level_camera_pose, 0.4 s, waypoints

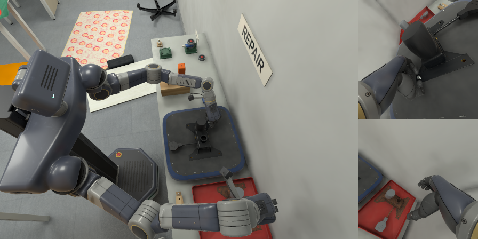R 215 678 62, 0 100 1, 97 0 24, 88, tips 15 -5 124, 20 98 126, 4 98 125, -13 99 122, -28 99 105. L 154 978 523, 1 100 -5, -31 5 95, 10, tips 17 -28 107, 18 -63 108, 6 -44 70, -10 -41 62, -21 -40 56. Base. Camera 1039, -2 87 49, 100 2 0
R554670266500600501597500524088t500500500i500500500m500500500r500500500l500500500 L538745381501600495469505595010t500500500i500500500m500500500r500500500l500500500 B500500500

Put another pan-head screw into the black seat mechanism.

Rm500500501l500500501 L539744381501600495469505595012t500500499i500497500m500500504r500500503l500500502
